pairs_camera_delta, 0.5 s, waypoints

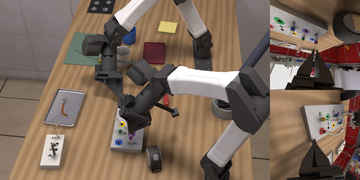R -50 22 1384, -1 100 8, -5 8 -100, 0. L -9 125 1201, -60 64 49, 15 69 -71, 7. Camera 1832, -1 -70 -71

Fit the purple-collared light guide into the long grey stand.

R: position x=+0 y=+0 z=+0 | L: position x=-2 y=+2 z=+5 rotation rx=+0.2 ry=-0.1 rz=+0.3 grip=-5
